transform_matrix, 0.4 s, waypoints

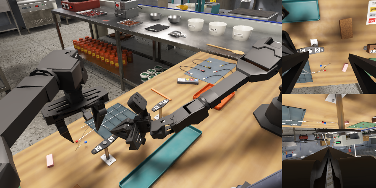R 380 132 114, 76 57 -32, -59 81 4, 0. L 349 232 201, 2 2 -100, 5 100 2, 66. Camera -33 340 559, 65 -52 -56, -64 -76 -4
right matrix: -0.285 -0.586 0.759 0.380 -0.154 0.809 0.567 0.132 -0.946 0.044 -0.321 0.114; gripper: 0.000
left matrix: -0.999 0.048 0.021 0.349 0.049 0.999 0.024 0.232 -0.020 0.025 -0.999 0.201; gripper: 0.066

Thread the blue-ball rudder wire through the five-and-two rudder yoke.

right matrix: -0.300 -0.583 0.755 0.379 -0.189 0.812 0.552 0.124 -0.935 0.023 -0.354 0.096
left matrix: -0.999 0.048 0.021 0.349 0.048 0.999 0.023 0.232 -0.019 0.024 -1.000 0.201
